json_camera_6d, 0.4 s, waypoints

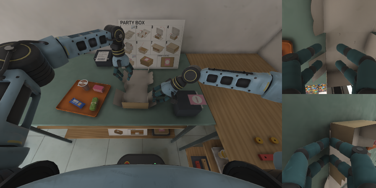R 77 22 557, -59 47 66, -81 -34 -48, 0, tips 18 -4 131, 19 7 131, -19 6 130, -19 -5 130. L -93 -102 589, 9 68 73, 100 -3 -9, 26, tips 19 21 131, 19 -21 131, -19 -21 131, -19 21 131. Base. Head 0 54. Camera 512, 0 -58 -81
{"right": {"position": [0.077, 0.022, 0.557], "rotation": [0.001, 0.816, -0.578, -0.807, -0.341, -0.482], "gripper": 0.000, "thumb": [0.018, -0.004, 0.131], "index": [0.019, 0.007, 0.131], "middle": [-0.019, 0.006, 0.130], "ring": [-0.019, -0.005, 0.130]}, "left": {"position": [-0.093, -0.102, 0.589], "rotation": [0.038, -0.735, 0.677, 0.995, -0.035, -0.094], "gripper": 0.026, "thumb": [0.019, 0.021, 0.131], "index": [0.019, -0.021, 0.131], "middle": [-0.019, -0.021, 0.131], "ring": [-0.019, 0.021, 0.131]}, "base": [0.000, 0.000, 0.000], "head": [0.001, 0.949]}

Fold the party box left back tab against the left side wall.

{"right": {"position": [0.077, 0.022, 0.558], "rotation": [0.001, 0.816, -0.579, -0.808, -0.341, -0.481], "gripper": 0.000, "thumb": [0.018, 0.013, 0.121], "index": [0.019, -0.020, 0.113], "middle": [-0.019, -0.019, 0.114], "ring": [-0.019, 0.018, 0.115]}, "left": {"position": [-0.092, -0.120, 0.604], "rotation": [0.032, -0.813, 0.581, 0.992, -0.045, -0.116], "gripper": 0.026, "thumb": [0.019, 0.021, 0.131], "index": [0.019, -0.021, 0.131], "middle": [-0.019, -0.021, 0.131], "ring": [-0.019, 0.021, 0.131]}, "base": [0.000, 0.000, 0.000], "head": [0.002, 0.948]}
